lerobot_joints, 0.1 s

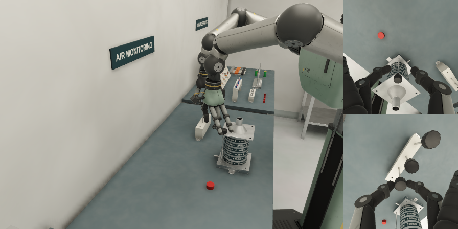R joints 116 44 -128 105 -69 14 -48, 517 -286 187, -3 -1 -100, -97 -26 3, 22, tips 0 -22 145, 23 102 130, 0 19 146, -23 102 130. L joints 114 13 -115 92 -69 23 -80, 544 46 237, -1 -1 -100, 37 -93 1, 40, tips 0 30 145, 23 -103 129, 0 -28 146, -23 -103 129. Torso joints 780. Base. Camera 721 896 681, -2 -90 -43, -100 3 -1
{"right_j1.pos": 116.3, "right_j2.pos": 43.9, "right_j3.pos": -127.7, "right_j4.pos": 104.7, "right_j5.pos": -68.5, "right_j6.pos": 14.3, "right_j7.pos": -48.1, "right_grip.pos": 18, "right_thumb_x.pos": 0.0, "right_thumb_y.pos": -21.5, "right_thumb_z.pos": 144.7, "right_index_x.pos": 23.0, "right_index_y.pos": 102.0, "right_index_z.pos": 129.8, "right_middle_x.pos": 0.0, "right_middle_y.pos": 18.5, "right_middle_z.pos": 146.2, "right_ring_x.pos": -23.0, "right_ring_y.pos": 101.5, "right_ring_z.pos": 130.2, "left_j1.pos": 113.9, "left_j2.pos": 13.2, "left_j3.pos": -115.4, "left_j4.pos": 92.2, "left_j5.pos": -68.8, "left_j6.pos": 22.8, "left_j7.pos": -80.0, "left_grip.pos": 31, "left_thumb_x.pos": 0.0, "left_thumb_y.pos": 29.9, "left_thumb_z.pos": 144.7, "left_index_x.pos": 23.0, "left_index_y.pos": -102.7, "left_index_z.pos": 128.9, "left_middle_x.pos": 0.0, "left_middle_y.pos": -27.5, "left_middle_z.pos": 146.4, "left_ring_x.pos": -23.0, "left_ring_y.pos": -102.7, "left_ring_z.pos": 128.9, "t1.pos": 780.3, "forward.pos": 0.0, "left.pos": 0.0, "turn_left.pos": 0.0}

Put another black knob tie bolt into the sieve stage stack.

{"right_j1.pos": 116.3, "right_j2.pos": 43.9, "right_j3.pos": -127.7, "right_j4.pos": 104.7, "right_j5.pos": -68.5, "right_j6.pos": 14.3, "right_j7.pos": -48.1, "right_grip.pos": 4, "right_thumb_x.pos": 0.0, "right_thumb_y.pos": -3.5, "right_thumb_z.pos": 137.7, "right_index_x.pos": 23.0, "right_index_y.pos": 94.0, "right_index_z.pos": 135.7, "right_middle_x.pos": 0.0, "right_middle_y.pos": -8.5, "right_middle_z.pos": 134.2, "right_ring_x.pos": -23.0, "right_ring_y.pos": 94.5, "right_ring_z.pos": 136.2, "left_j1.pos": 113.9, "left_j2.pos": 13.2, "left_j3.pos": -115.5, "left_j4.pos": 92.1, "left_j5.pos": -68.8, "left_j6.pos": 22.8, "left_j7.pos": -80.0, "left_grip.pos": 31, "left_thumb_x.pos": 0.0, "left_thumb_y.pos": 29.4, "left_thumb_z.pos": 144.7, "left_index_x.pos": 23.0, "left_index_y.pos": -102.7, "left_index_z.pos": 129.2, "left_middle_x.pos": 0.0, "left_middle_y.pos": -28.3, "left_middle_z.pos": 146.4, "left_ring_x.pos": -23.0, "left_ring_y.pos": -102.7, "left_ring_z.pos": 129.2, "t1.pos": 780.2, "forward.pos": 0.0, "left.pos": 0.0, "turn_left.pos": 0.0}
